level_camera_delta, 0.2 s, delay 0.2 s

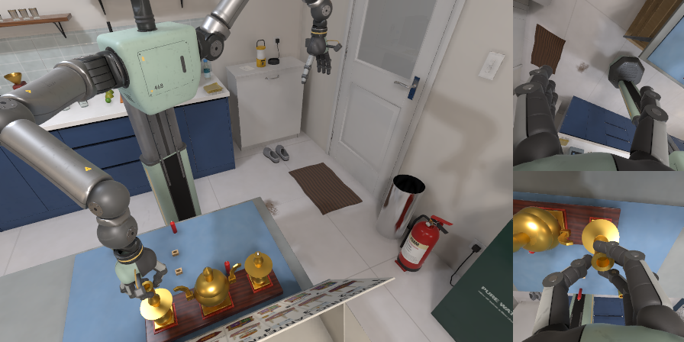R -310 675 360, 0 100 0, -86 0 -51, 26, tips 0 -16 144, 23 2 145, 0 27 147, -23 4 145. L 227 389 1106, 0 100 0, -68 0 -74, 126, tips 0 76 145, 23 -74 147, 0 -74 147, -23 -74 147. Base. Camera 906, -2 63 78, 100 3 0

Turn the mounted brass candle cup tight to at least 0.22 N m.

R500500497500598499485t500508497i500499500m500492498r500500501 L500500500 B500500500
